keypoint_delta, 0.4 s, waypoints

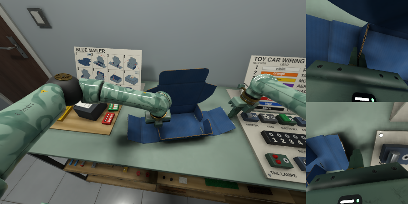R 422 486 375, -12 99 1, 99 12 12, 0. L 18 498 327, -2 97 22, 99 -1 11, 2. Base. Head 8 46. Camera 1319, 0 71 70, 100 0 0

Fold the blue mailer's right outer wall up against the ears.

R487502505475494496475498496 L498511503496501498505501499 B500500500
